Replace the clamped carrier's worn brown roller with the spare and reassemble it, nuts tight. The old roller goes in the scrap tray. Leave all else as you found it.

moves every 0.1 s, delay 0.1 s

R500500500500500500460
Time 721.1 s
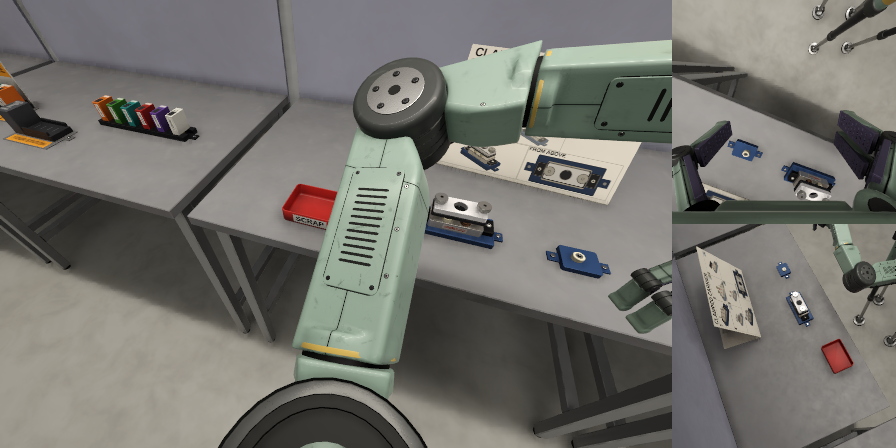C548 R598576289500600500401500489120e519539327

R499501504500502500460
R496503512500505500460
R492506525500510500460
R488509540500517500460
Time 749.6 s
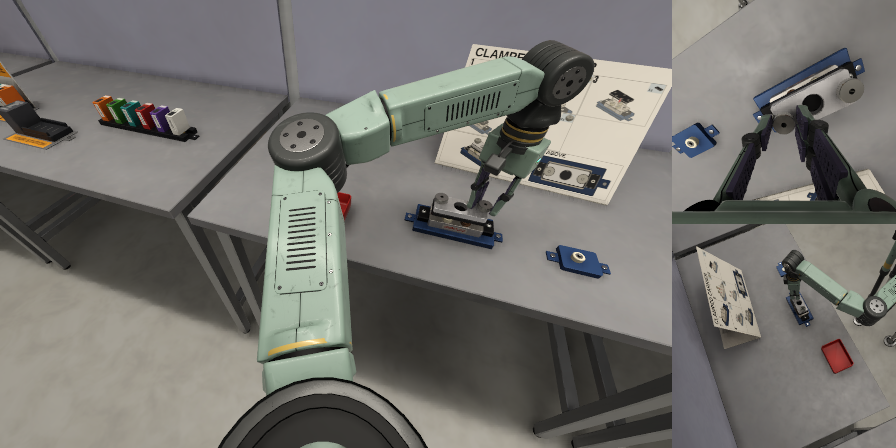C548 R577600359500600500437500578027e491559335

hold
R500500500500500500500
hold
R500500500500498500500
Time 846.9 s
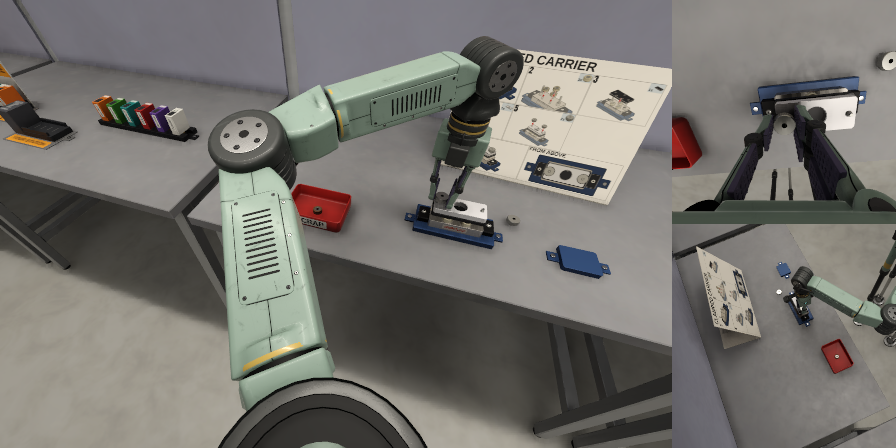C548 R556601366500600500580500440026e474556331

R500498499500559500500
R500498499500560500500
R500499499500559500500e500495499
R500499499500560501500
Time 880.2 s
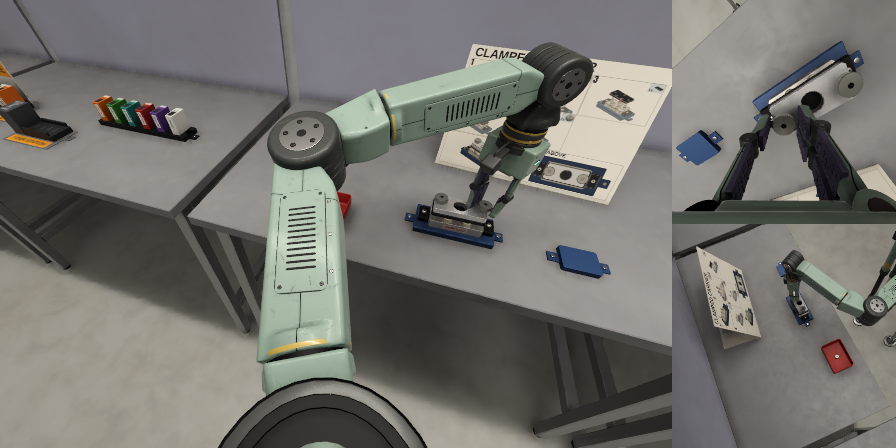C548 R577601359500600500427500568034e491557335

R500499500500444500500
R500500500500441500500
R500500500500439500500
R500500500500441500500
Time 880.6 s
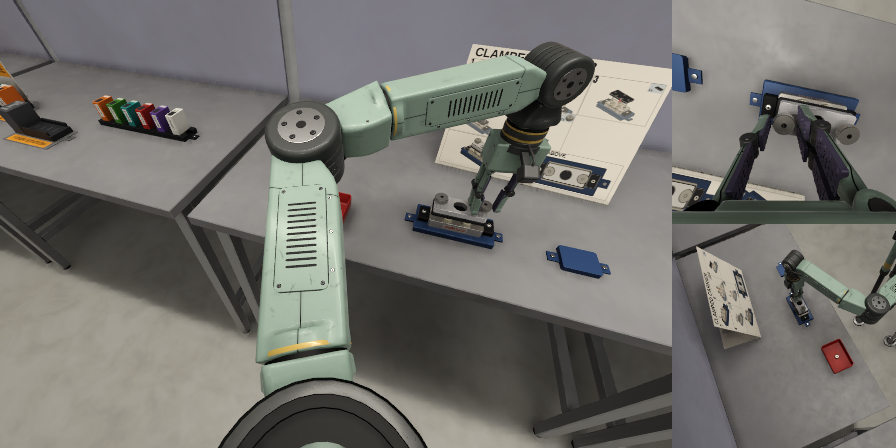C548 R577601359500600500400500491034e491553334

R500500500500440500500
R499500500500440500500
R500500500500441499500
R500500500500442500500
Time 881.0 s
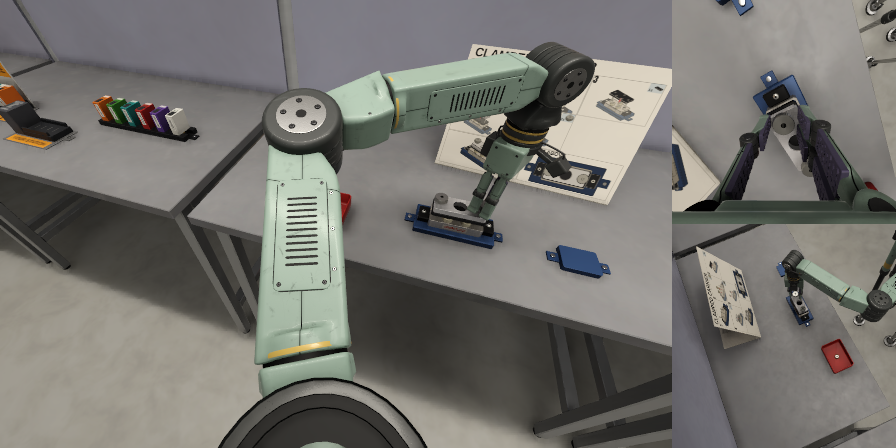C548 R577601359500600500444500417034e490549333

R500500500500442500500
R500500500500440500500
R500499500500441500500e499498499
R500499500500440500500
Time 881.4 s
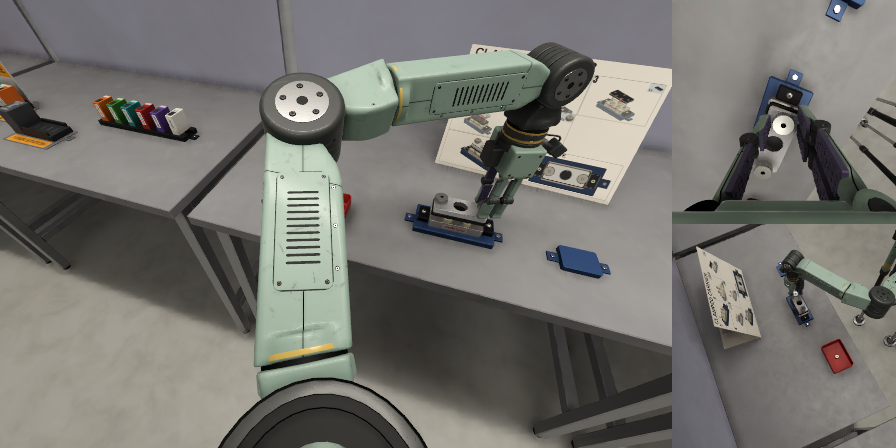C548 R577600359500600500527500404034e491545331

R500501500500442500500e500503501
R500500500500440500500e500503501
R500500500500441500500
R500500501500441500500e500500500
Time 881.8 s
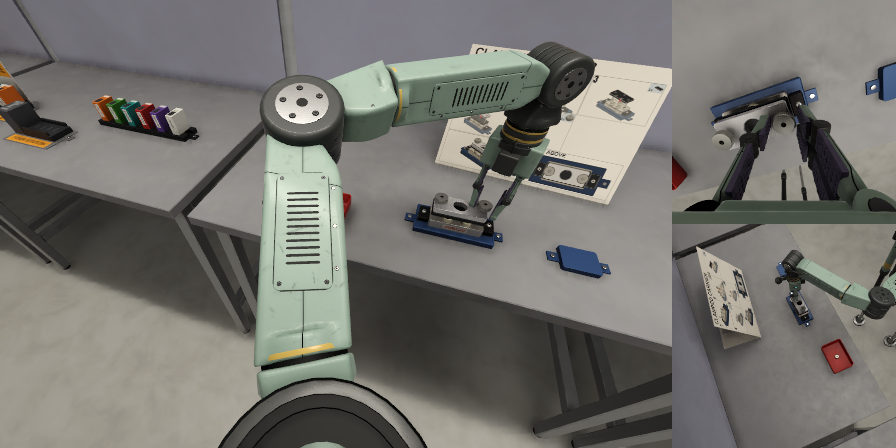C548 R577600359500600500590500457034e491544331

R500500500500440500500e500500500
R500500500500440500500e500502501
R499500500500441500500e500502501
R500500500500441500500
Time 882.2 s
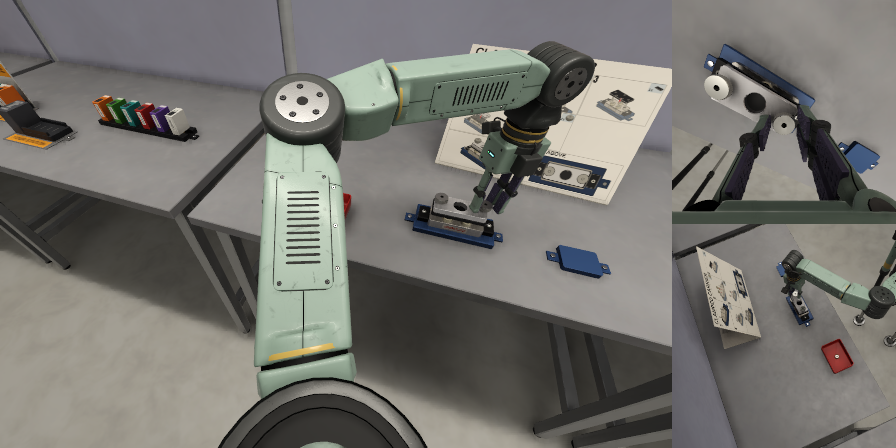C548 R577600359500600500591500541034e491545332

R500500500500440500500e500500500
R500499500500441500500e500503501
R500501500500445500466
R500500500500460500500
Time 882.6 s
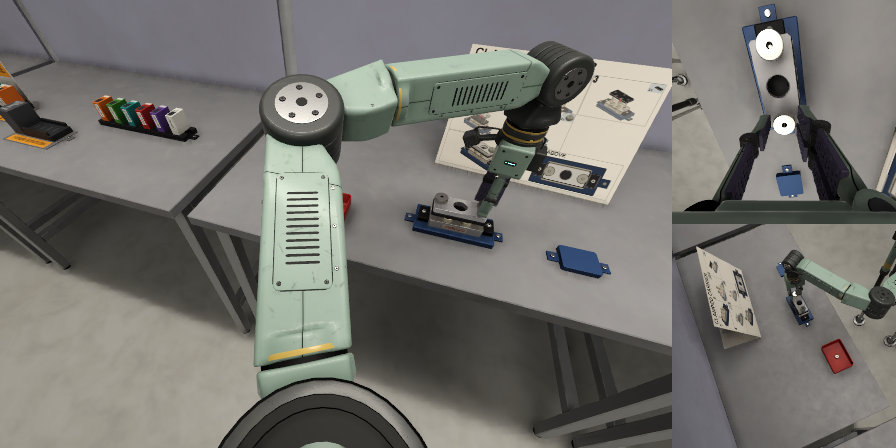C548 R577600359500600500529500596034e491544331

R500499499500479500500
R500500500
hold
R500500500500500500500
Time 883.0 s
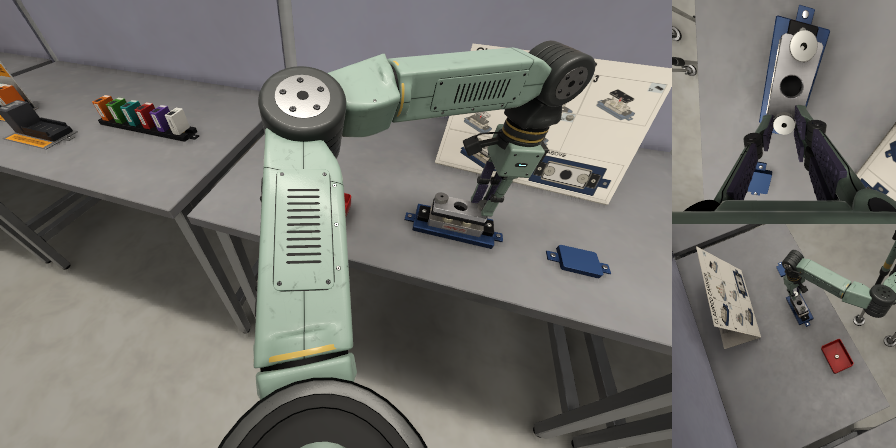C548 R577600359500600500511500599026e491543331

hold
hold
hold
R500500500500516500500
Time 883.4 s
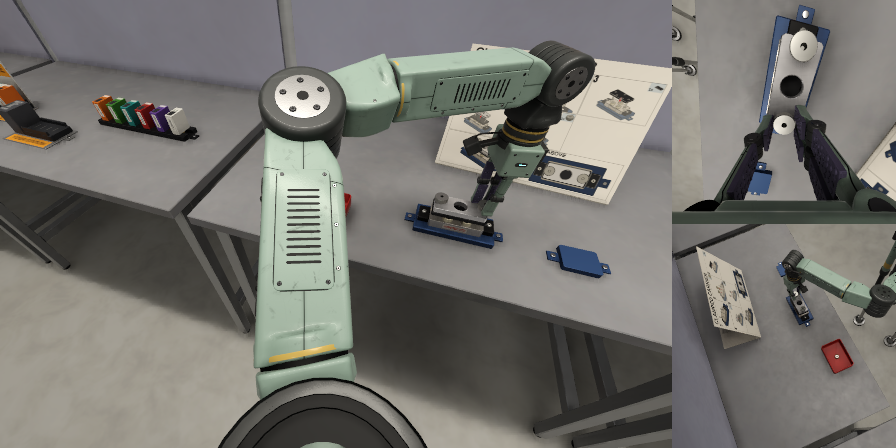C548 R577600359500600500510500599026e491543331

R500500500500532500500
R500500500500546500500
R500500500500555500500
R500500500500558500500
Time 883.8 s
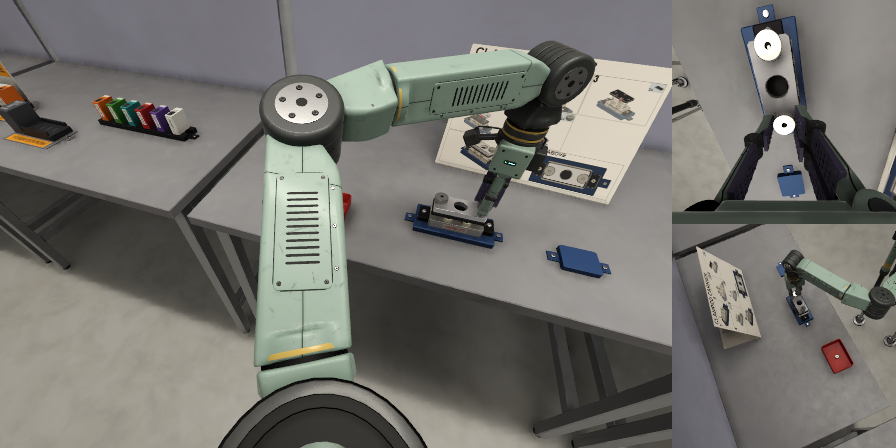C548 R577600359500600500565500576026e490546332

R500500500500559500500
R500500500500559500500e501515505
R500500500500559500500
R500500500500559500500
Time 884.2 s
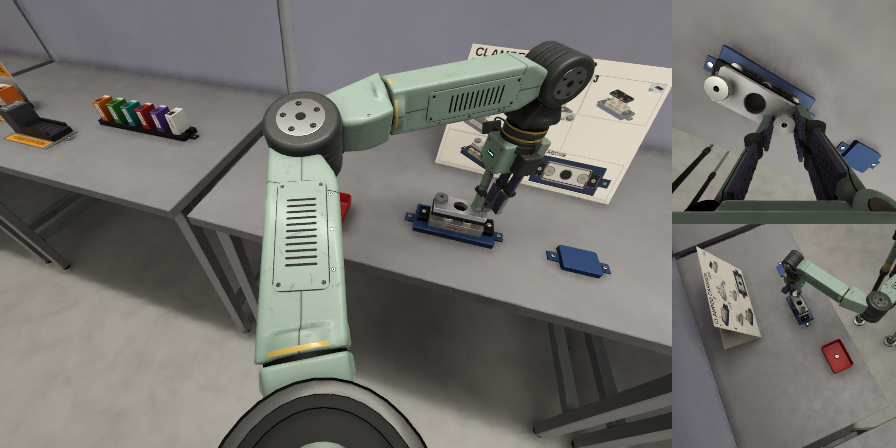C548 R577600359500600500600500499026e491552334

R500500500500559500500
R500500500500559500500
R500500500500559500500
R500500500500560500500
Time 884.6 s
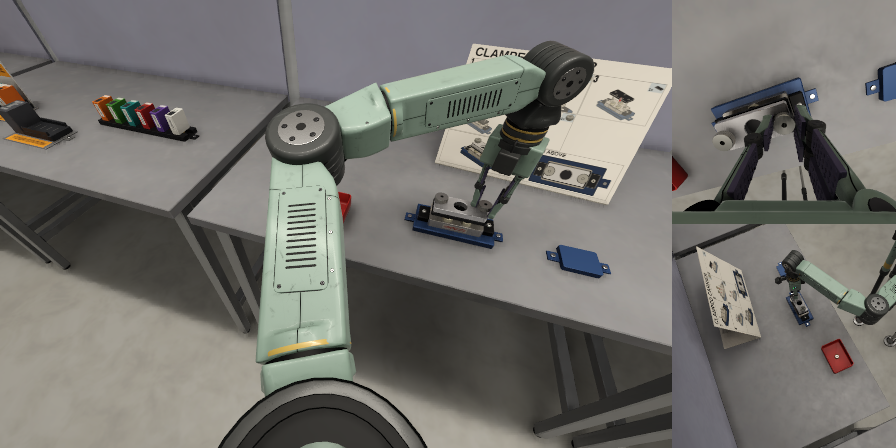C548 R577600359500600500564500423026e491556335

R500500499500559500500e501498500
R500500499500559500500
R500500499500558500500
R500500500500559500500
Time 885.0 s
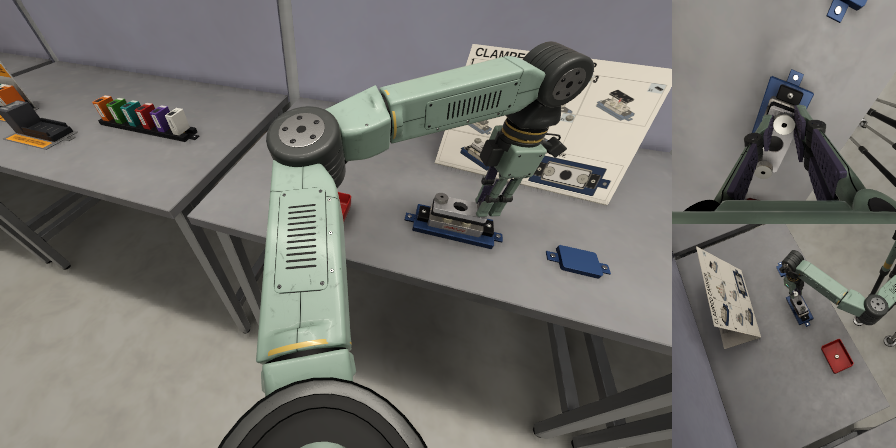C548 R577601359500600500484500401026e491557335

R500500500500560500500e499497499
R499500500500560500500e498492498
R499500500500559500500
R499500500500559500500
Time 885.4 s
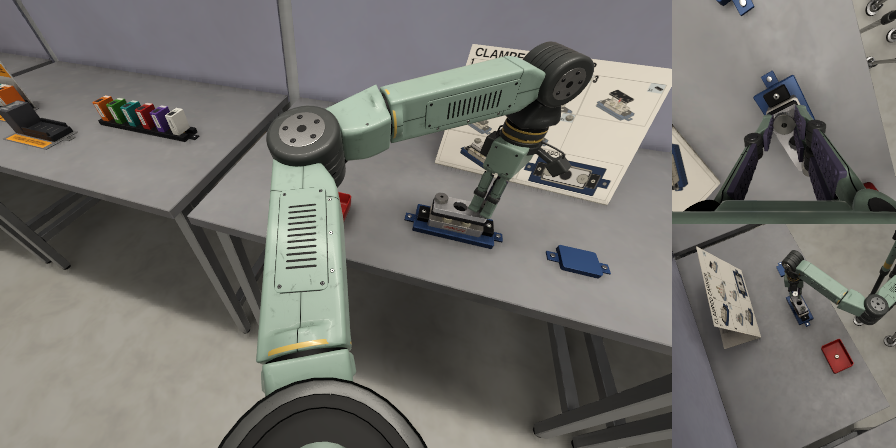C548 R577601359500600500414500449026e491556335

R500500500500559500500e501504501
R500500500500559500500e498494498
R499500500500559500500
R499500500500560500500
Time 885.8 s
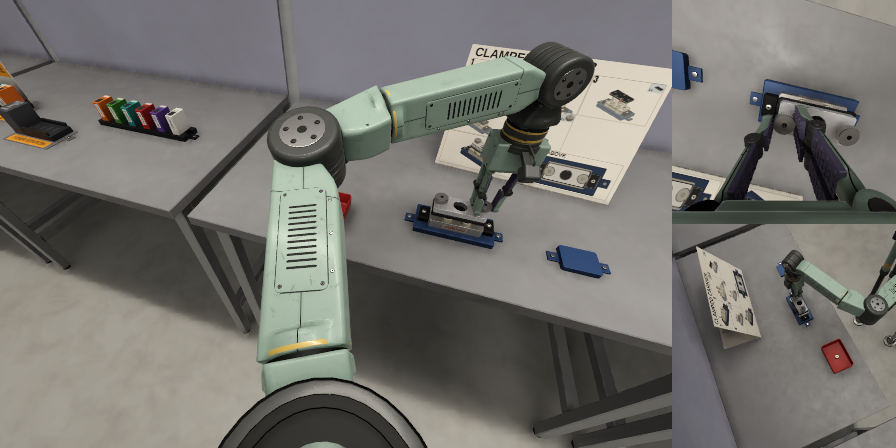C548 R577601359500600500405500532026e491556335

R499500500500556500500
R500500500500543500500
R500500500500528500510
R500500500500514500508
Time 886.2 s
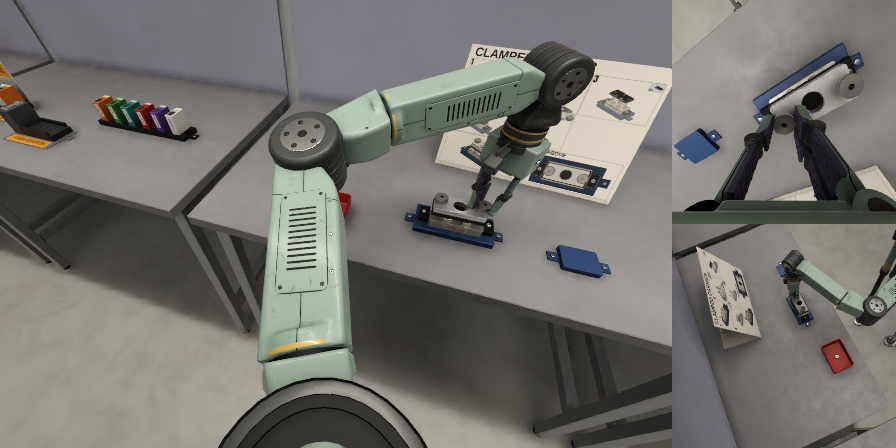C548 R577601359500600500443500582026e491558335

R500500500500505500500
hold
R500500500500497500500
R500500500500481500500
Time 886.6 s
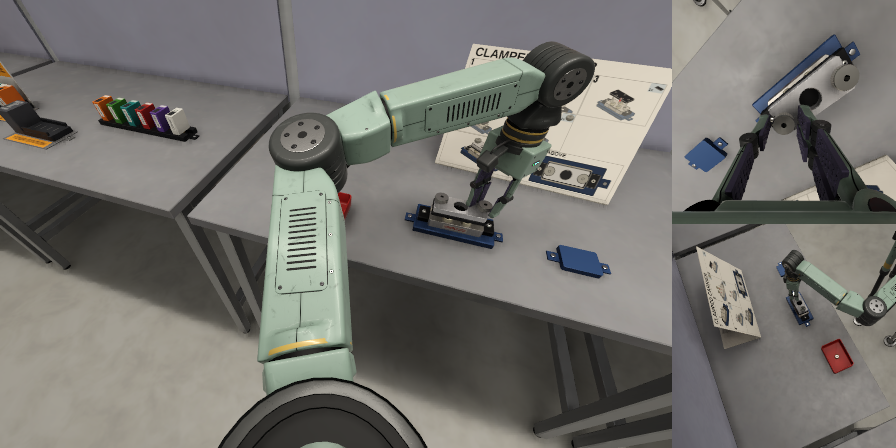C548 R577601359500600500446500584034e491558335

R500500500500464500500
R500500500500451500500
R500500500500444500500
R500500500500441500500
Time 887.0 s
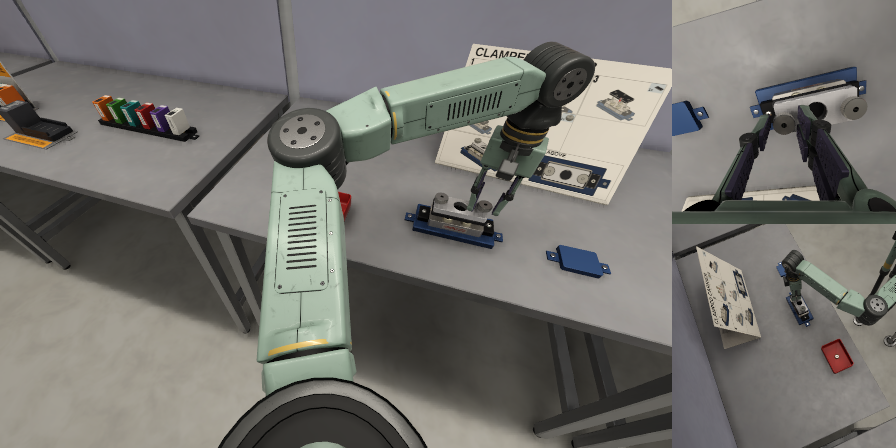C548 R577601359500600500406500534034e491556335

R500500500500441499500
R499500500500442500500
R500500500500440500500
R500500500500441500500
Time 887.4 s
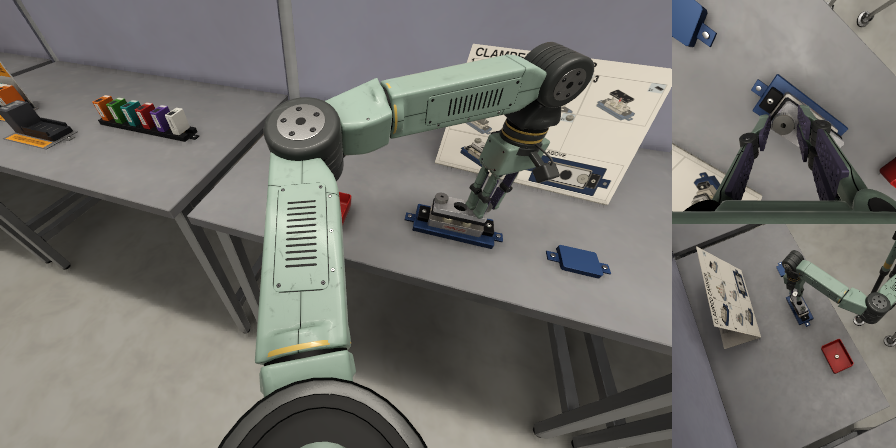C548 R577601359500600500414500450034e491552334

R500500500500441500500
R500500500500441500500
R500500500500440500500
R500500500500440500500
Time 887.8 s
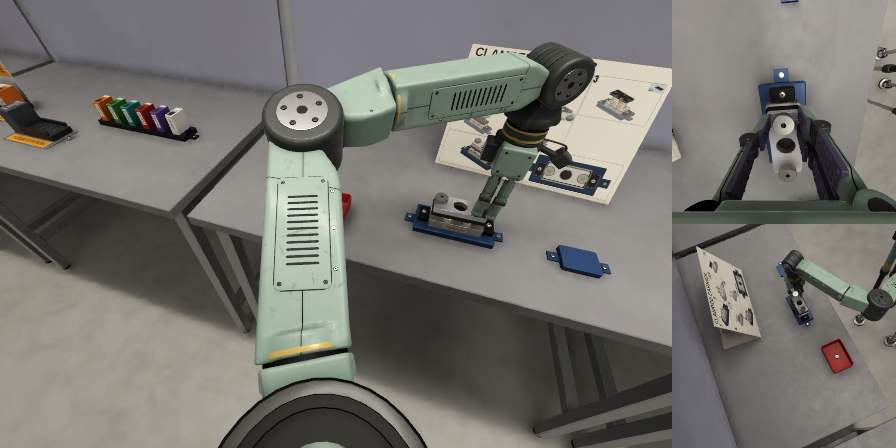C548 R577601359500600500483500401034e491547332

R499499500500441500500e499494498
R500499500501441500500e499500500
R500500500500441500500
R500501500500442500500e500503501
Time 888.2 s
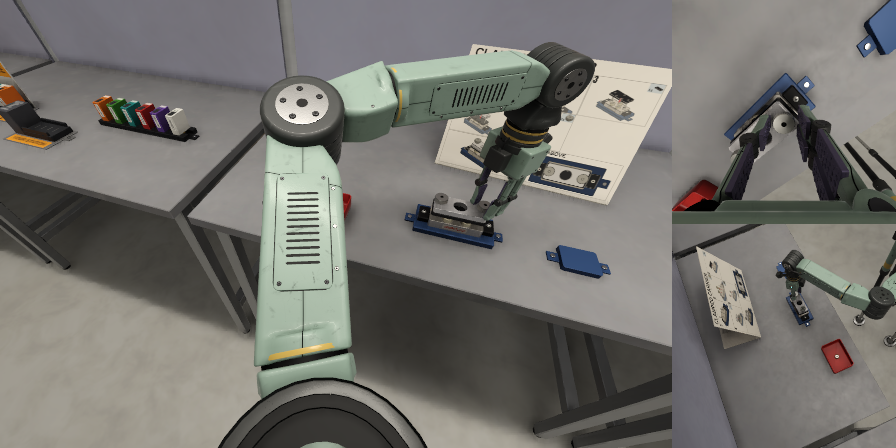C548 R577601359500600500565500424034e491545331

R500500500500441500500
R500500500500441500500e500496498
R500499500500441500500e500500500
R500500500500440500500
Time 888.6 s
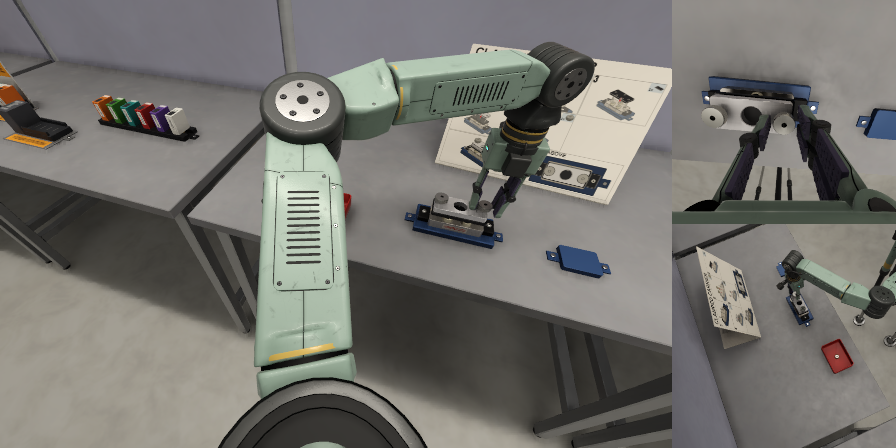C548 R577600359500600500600500499034e491545331

R500501500500440500500e500502501
R500500500500441500500e500504502
R500500500500440500500
R500500500500441500500
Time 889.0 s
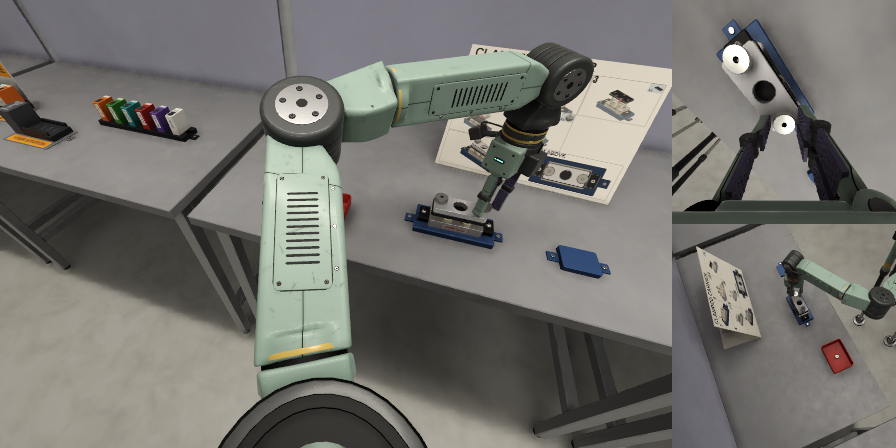C548 R577601359500600500565500576034e491545331

R500500500500444500466
R500500500500462500500
R500500500500480500500
R500500500500493500500
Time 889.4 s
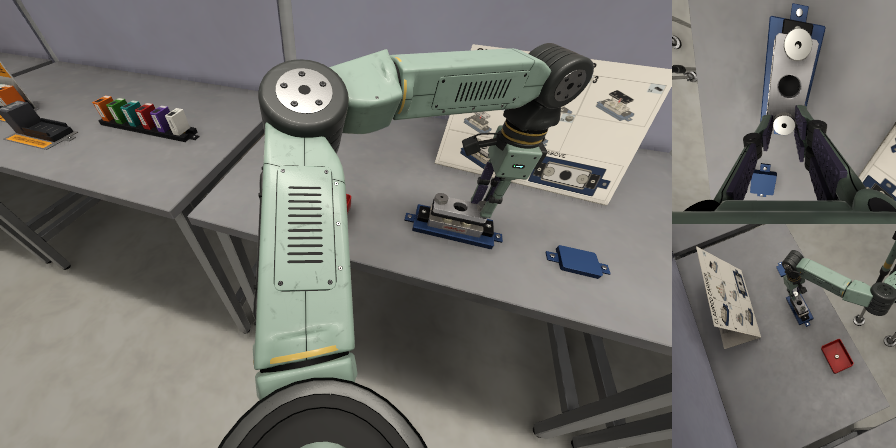C548 R577601359500600500512500599026e491541330

hold
hold
R500500500500515500500
R500500500500532500500e499511504
